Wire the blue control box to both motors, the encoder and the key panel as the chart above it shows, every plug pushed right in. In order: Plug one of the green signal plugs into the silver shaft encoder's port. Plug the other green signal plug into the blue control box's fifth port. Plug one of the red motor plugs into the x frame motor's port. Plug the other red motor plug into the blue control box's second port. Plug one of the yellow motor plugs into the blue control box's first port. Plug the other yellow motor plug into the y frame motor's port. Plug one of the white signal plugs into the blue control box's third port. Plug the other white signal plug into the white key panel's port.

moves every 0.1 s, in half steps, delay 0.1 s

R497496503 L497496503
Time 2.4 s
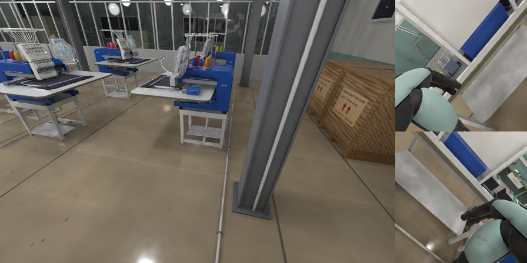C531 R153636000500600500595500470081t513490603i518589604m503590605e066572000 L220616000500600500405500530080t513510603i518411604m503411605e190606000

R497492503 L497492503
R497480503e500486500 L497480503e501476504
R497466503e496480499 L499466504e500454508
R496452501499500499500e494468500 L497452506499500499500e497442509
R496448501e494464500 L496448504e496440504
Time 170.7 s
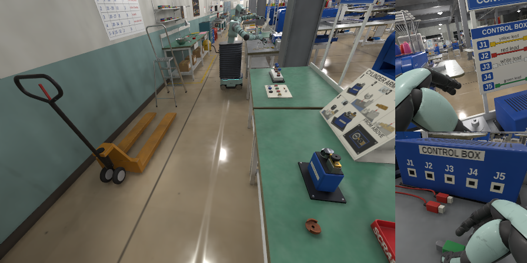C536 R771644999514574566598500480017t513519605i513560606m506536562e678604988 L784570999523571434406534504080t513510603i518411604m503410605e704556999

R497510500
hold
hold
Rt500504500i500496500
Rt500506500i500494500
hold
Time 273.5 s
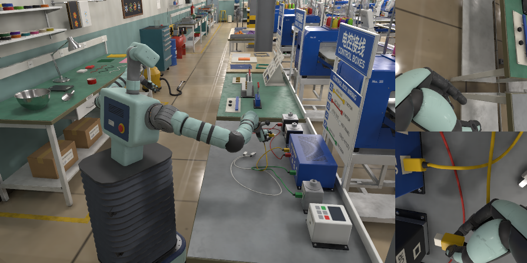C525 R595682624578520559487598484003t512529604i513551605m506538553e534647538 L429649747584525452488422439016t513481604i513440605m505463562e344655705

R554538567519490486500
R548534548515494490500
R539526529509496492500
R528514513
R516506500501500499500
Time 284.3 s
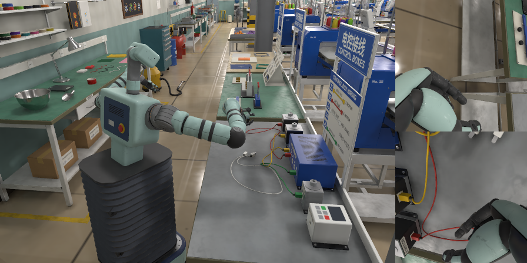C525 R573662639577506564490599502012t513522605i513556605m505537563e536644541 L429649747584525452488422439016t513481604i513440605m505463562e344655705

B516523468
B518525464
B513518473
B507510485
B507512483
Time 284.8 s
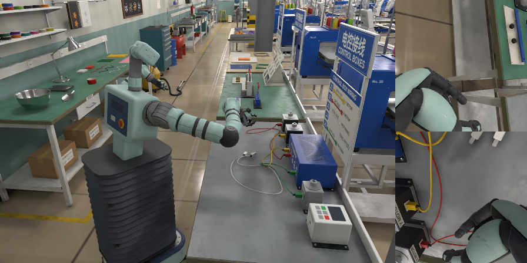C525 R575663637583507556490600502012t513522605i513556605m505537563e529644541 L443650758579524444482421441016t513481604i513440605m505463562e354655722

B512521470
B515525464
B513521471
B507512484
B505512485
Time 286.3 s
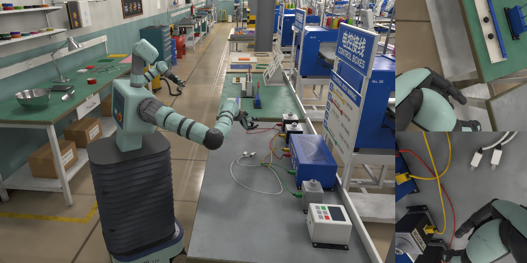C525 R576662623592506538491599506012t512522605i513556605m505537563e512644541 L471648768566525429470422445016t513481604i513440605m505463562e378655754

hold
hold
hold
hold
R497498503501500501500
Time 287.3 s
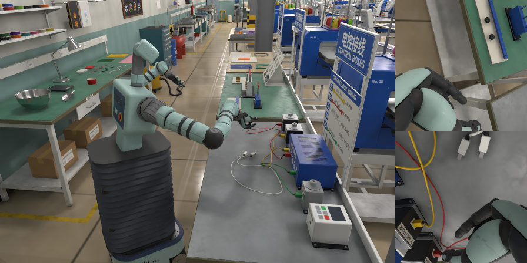C525 R573663628590508543484597517012t512522605i513556605m505537563e512644541 L471649769566525429470422445016t513481604i513440605m505463562e378655754

R460492551546486528500e497502497
R451484556555486535500e497504497
R445472559563488541500e497504497
R443458559569490548500e496504496
R443442553577490554500e496504498
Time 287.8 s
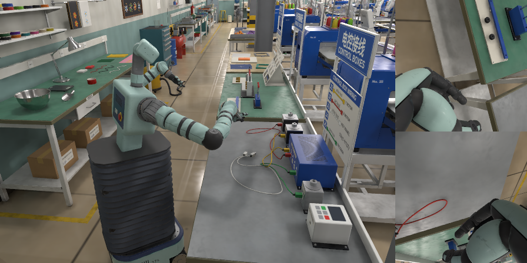C525 R561659644582511556453568556012t512522605i513556605m505537563e511645540 L471649769566525429470422445016t513481604i513440605m505463562e378655754

R448426544584494562500e495504494
R460412530589498571500e496504496
R476402516592502577500e496506496
R494396500594506582500e496510498
R513400481595510584500e494514500
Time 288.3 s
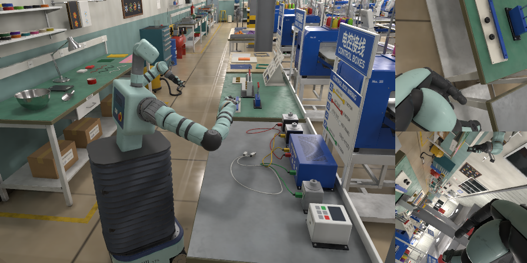C525 R551637653574512566439472574012t512522605i513556605m505537563e510645538 L471649769566525429470422445016t513481604i513440605m505463562e378655754

R532412461593516584500e493522501
R550430442591520585500e493526501
R564456427585526585500e493522501
R569486421580530584500e493522501
R568514416573534582500e493520501
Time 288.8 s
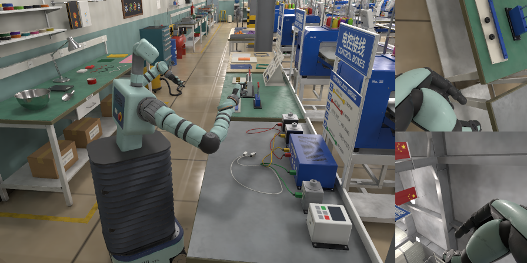C525 R564620639574518565506402520012t512522605i513556605m505537563e508647536 L471649769566525429470422445016t513481604i513440605m505463562e378655754

R559540416564538582500e493520501
R546562419555540580500e494522502
R530576425545540575500e496518501
R513584433535538570500e496514501
R498586440527536567500e496514501
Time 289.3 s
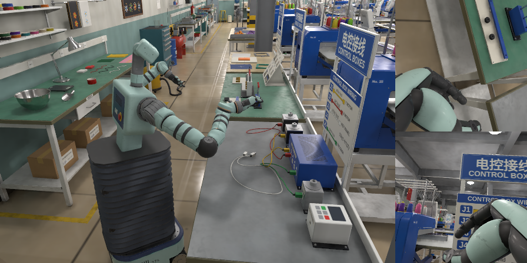C525 R576634620573539556564431465012t512522605i513556605m505537563e505651535 L471649769566525429470422445016t513481604i513440605m505463562e378655754

R485582447519532564500e494514502
R473576454511528557500e496512501
R468566461507524550500e497510503
R465556467502520544500e498510504
R465546472499516538500e498506504
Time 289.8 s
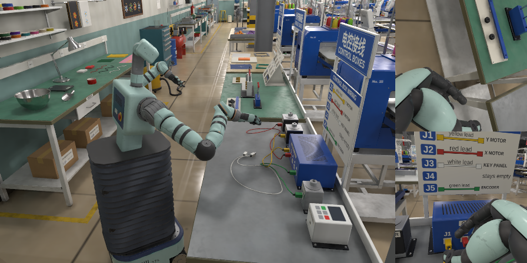C525 R571658605556570545575482436012t512522605i513556605m505537563e503654534 L471649769566525429470422445016t513481604i513440605m505463562e378655754

R469536477498512531500
R473526481498508525500
R480518486497506518500
R486512491498504513500
R490506495498502507500
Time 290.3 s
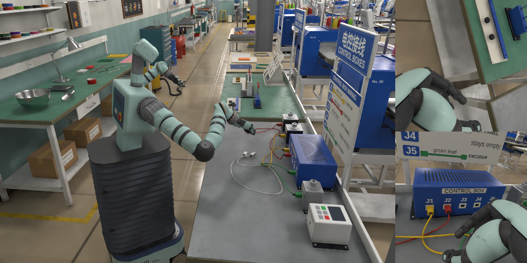C525 R564667600541582540571499429012t512522605i513556605m505537563e502655533 L471649769566525429470422445016t513481604i513440605m505463562e378655754

hold
hold
R500512497
R500532497
R499558499
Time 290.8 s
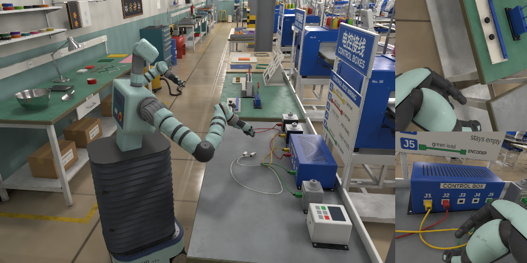C525 R563669600540583539571500429012t512522605i513556605m505537563e502656533 L471649769566525429470422445016t513481604i513440605m505463562e378655754

R499578499e474554507
R499578499500500500500e468562512
R499566499
R499538499500500500500
R497514497
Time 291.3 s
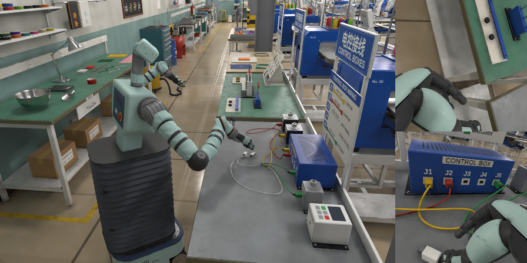C525 R563689600539583539571500429012t512522605i513556605m505537563e495667534 L471649769566525429470422445016t513481604i513440605m505463562e378655754

hold
R497498500
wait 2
R503500503
R509504508
R516510515
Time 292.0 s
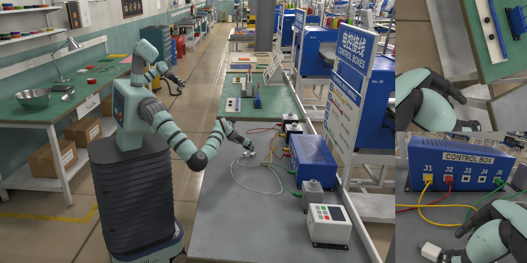C525 R563690600540583539570500429012t512522605i513556605m505537563e495668535 L471649769566525429470422445016t513481604i513440605m505463562e378655754

R521516521
R520522520
R515528514
R507528507
R501526501
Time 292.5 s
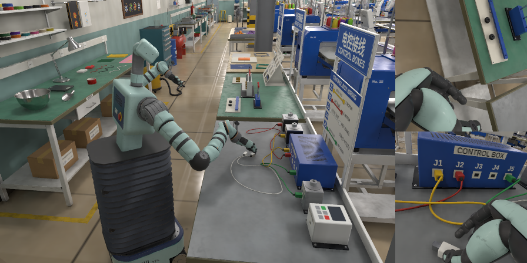C525 R568696605539583539570500429012t512522605i513556605m505537563e497671541 L471649769566525429470422445016t513481604i513440605m505463562e378655754

R499518499
R499510499
R499504499
hold
hold
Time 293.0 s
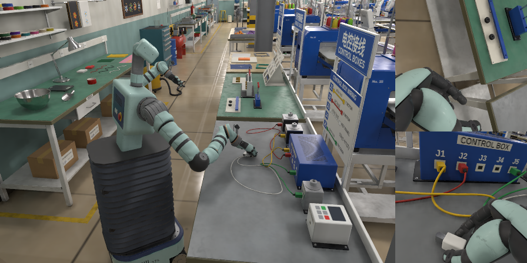C525 R569701606540583539570500429012t512522605i513556605m505537563e496673541 L471649769566525429470422445016t513481604i513440605m505463562e378655754

Rt500504500i500497500
Rt500506500i500495500
Ri500495500
Rt500506500i501494500
Rt500504499i500496499
Rt501510497i502490497m500500498
Rt502516494i503484494m500500497
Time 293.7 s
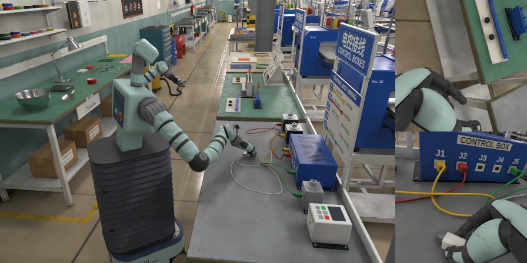C525 R569701606540583539571500429005t513527605i513552606m505537563e496673541 L471649769566525429470422445016t513481604i513440605m505463562e378655754

Rt502518493i503483493
Rt502519493i503481493m500500497
Rm500500497
Ri503482493
Rm500500497
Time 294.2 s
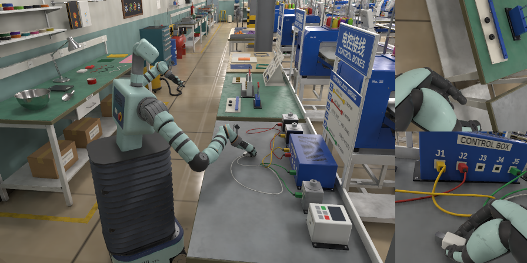C525 R569701606540583539571500429003t513528605i514551606m505537559e496673541 L471649769566525429470422445016t513481604i513440605m505463562e378655754

hold
R499496499
R499482499m500500498
R499464499e511486498
R500438497503500500500e517478495
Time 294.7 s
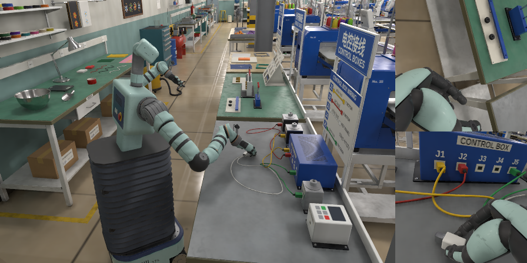C525 R569700606540583539570500429004t513528605i513551606m505537556e496673541 L471649769566525429470422445016t513481604i513440605m505463562e378655754

R502416493507502502500m500500498e519476497
R508414488515506505500e517478498
R513428481522510507500e513480497
R517456471531516510500
R521480466539518514500
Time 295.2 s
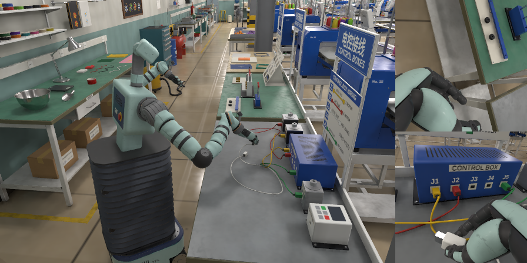C525 R570681604539580546567510427004t513528605i513551606m506537553e500667540 L471649769566525429470422445016t513481604i513440605m505463562e378655754

R524494463542520514500
R524500463542522514500
R522502465542522514500
R522500465540520512500
R522502465540520512500
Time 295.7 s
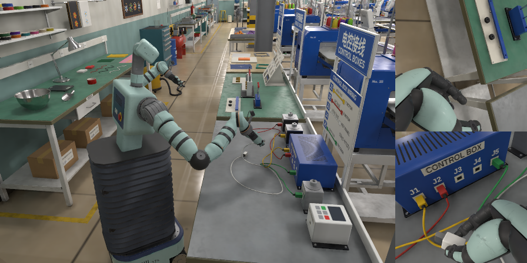C525 R577679595540563567549547427003t513528605i513551606m506537553e497668536 L471649769566525429470422445016t513481604i513440605m505463562e378655754

R521502466542522514500
R521502466542522514500
R521502466542520514500
R521502466540520512500
R521502466540522512500
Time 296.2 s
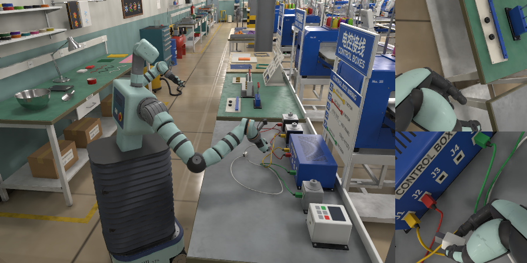C525 R583679587546542578529576442003t513528605i513551606m506537553e494671536 L471649769566525429470422445016t513481604i513440605m505463562e378655754

R522502467542522514500
R522504467542520514500
R525514468542520514500
R530524468540520512500
R533532471533518511500
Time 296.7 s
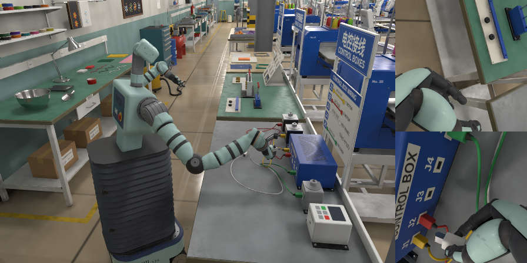C525 R591681577559515579507597477003t513528605i513551606m506537553e493673538 L471649769566525429470422445016t513481604i513440605m505463562e378655754

R533538477526516509500
R528538483518510505500
R520534490510506502500
R513520494504504502500
R506510498
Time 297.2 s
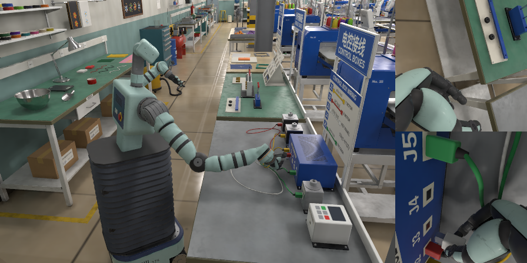C525 R600691572567502574498600499003t513528605i513551606m506537553e497675544 L471649769566525429470422445016t513481604i513440605m505463562e378655754

hold
R500498500
hold
hold
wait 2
R506498498500496506500
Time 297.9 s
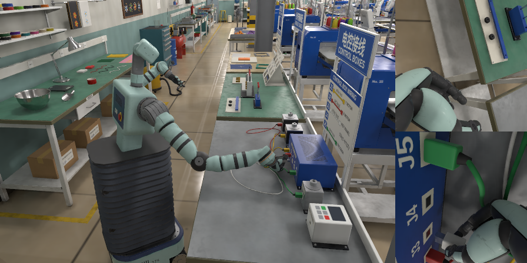C525 R601692572568502574498600500003t513528605i513551606m506537553e498675545 L471649769566525429470422445016t513481604i513440605m505463562e378655754

R513496499499494508500
R508494501500496506500
R501496499
hold
hold
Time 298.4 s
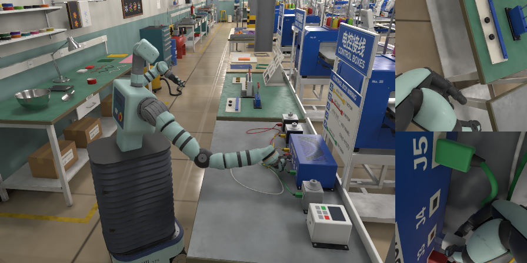C525 R603692571565505576493600499003t513528605i513551606m506537553e501671547 L471649769566525429470422445016t513481604i513440605m505463562e378655754

hold
hold
R499498501
hold
R499496501
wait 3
R499496499
R500496497
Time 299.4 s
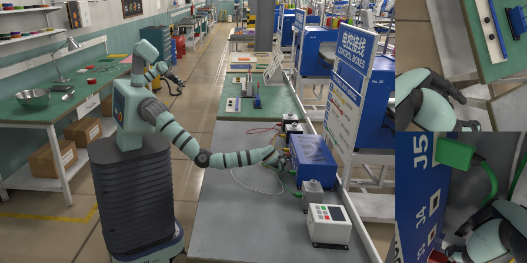C525 R603692572565505576493600499003t513528605i513551606m506537553e502671547 L471649769566525429470422445016t513481604i513440605m505463562e378655754

R504496496
R506496498
R507496499
R507496499
R504496499
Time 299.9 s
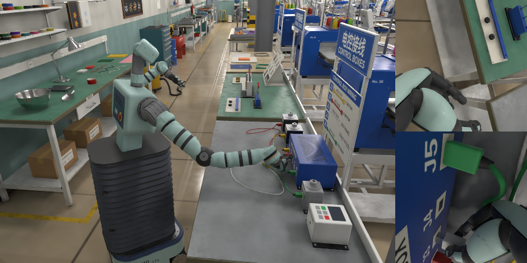C525 R605692571565505576493600499003t513528605i513551606m506537553e503670548 L471649769566525429470422445016t513481604i513440605m505463562e378655754

hold
hold
R506496498t504527488i505473487
R510494496t505535481i507466480
R511494498t506535480i508466479
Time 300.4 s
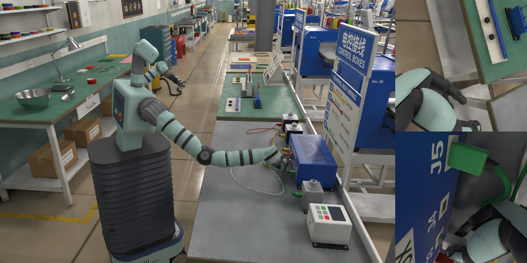C525 R606692571565505576493600499003t512529604i513551606m506537553e504669548 L471649769566525429470422445016t513481604i513440605m505463562e378655754

R511494498t506535480
R513492497i508465479
R516492497
hold
hold
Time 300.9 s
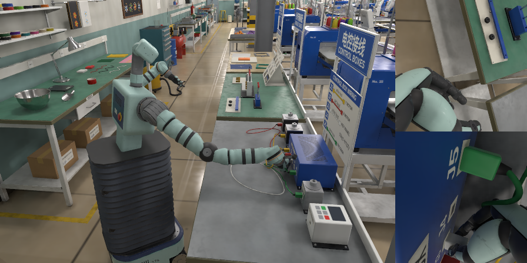C525 R608692571565505576493600499001t510531603i513552606m506537553e507665550 L471649769566525429470422445016t513481604i513440605m505463562e378655754

hold
R499496501
R491498502
R490498501
hold
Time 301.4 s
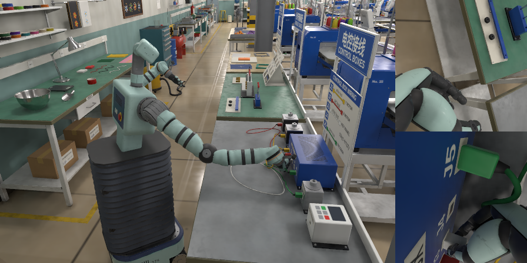C525 R607692571565505576493600499002t511530604i513552606m506537553e506667550 L471649769566525429470422445016t513481604i513440605m505463562e378655754

R494496500
hold
R497496500
hold
hold
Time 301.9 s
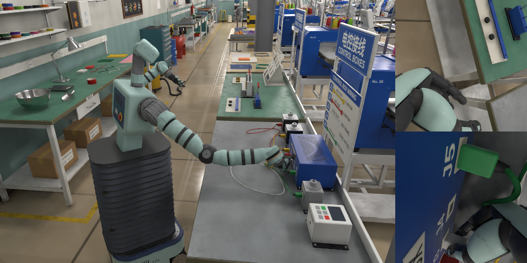C525 R607692571565505576493600499002t512530604i513552606m506537553e506667549 L471649769566525429470422445016t513481604i513440605m505463562e378655754

hold
R497496500
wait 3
Rt506534481i508464478
Rt505530485i507468482m500500501
Rt503515494i503482492m500500504
Rt501498500i500499499m500499508
Rt501492501i500505500m500499505
Rt501492501i500506500
Rt501492500m500500502
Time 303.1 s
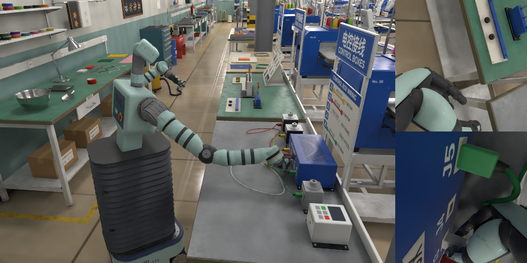C525 R607692571565505576493600499005t512527604i513553606m506536559e506667549 L471649769566525429470422445016t513481604i513440605m505463562e378655754

Rt501497500i500503500
Rt500501500
R492498494t500498500i500504499m500500502
R481498485t500498500i500504499
R472492477i500503500
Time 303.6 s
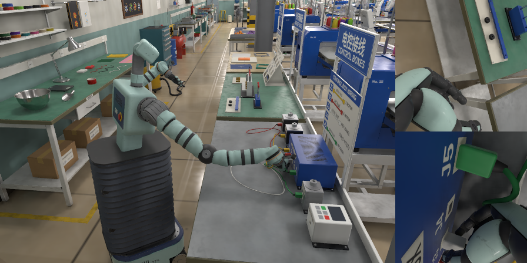C525 R607692571565505576493600499014t513521605i513559605m506536561e506667549 L471649769566525429470422445016t513481604i513440605m505463562e378655754

R468486475i500500501
R465476478
R463460485i500498500
R455452492499498499500
R445452498493494495500
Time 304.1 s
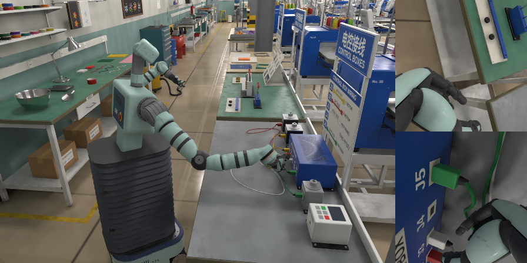C525 R598687565566505575493600499017t513519605i513561606m506536562e497671540 L471649769566525429470422445016t513481604i513440605m505463562e378655754

R431464510486490491500
R422478523480484486500
R413488534471480483500e438524472
R405494541465476478500e435524478
R408496544463474476500e439518479
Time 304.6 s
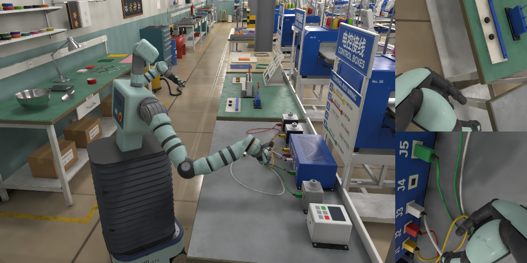C525 R579680569559512580504598482016t513519605i513560605m506536562e482675530 L471649769566525429470422445016t513481604i513440605m505463562e378655754

R418496543463474476500e450510483
R435496541463474476500e467506489
R457494538460474476500e486502496
R475496535460474476500e503500500
R488496532463474476500e513498502
